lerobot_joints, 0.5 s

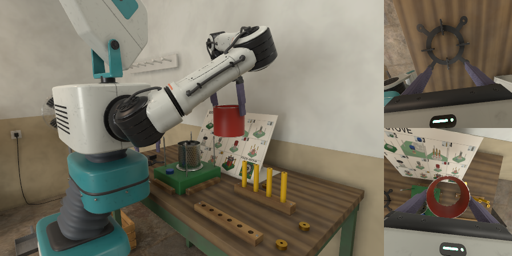R joints 123 27 -93 89 -72 97 63, 487 -112 296, 21 -1 -98, 0 -100 0, 123. L joints 108 74 -108 127 93 -86 -37, 349 309 72, 0 0 -100, 100 2 0, 108. Torso joints 319. Base. Camera -178 -694 398, 62 76 -18, 77 -64 -3
{"right_j1.pos": 122.9, "right_j2.pos": 27.2, "right_j3.pos": -93.3, "right_j4.pos": 89.0, "right_j5.pos": -71.7, "right_j6.pos": 96.7, "right_j7.pos": 62.5, "right_grip.pos": 96, "left_j1.pos": 107.9, "left_j2.pos": 74.3, "left_j3.pos": -108.4, "left_j4.pos": 127.3, "left_j5.pos": 93.3, "left_j6.pos": -86.0, "left_j7.pos": -37.0, "left_grip.pos": 84, "t1.pos": 319.5, "forward.pos": 0.0, "left.pos": 0.0, "turn_left.pos": 0.0}

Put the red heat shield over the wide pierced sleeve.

{"right_j1.pos": 126.6, "right_j2.pos": 13.7, "right_j3.pos": -89.6, "right_j4.pos": 90.4, "right_j5.pos": -65.8, "right_j6.pos": 96.0, "right_j7.pos": 78.1, "right_grip.pos": 88, "left_j1.pos": 107.6, "left_j2.pos": 74.6, "left_j3.pos": -112.1, "left_j4.pos": 127.4, "left_j5.pos": 90.5, "left_j6.pos": -83.1, "left_j7.pos": -37.1, "left_grip.pos": 84, "t1.pos": 320.5, "forward.pos": -0.1, "left.pos": 0.0, "turn_left.pos": 0.0}
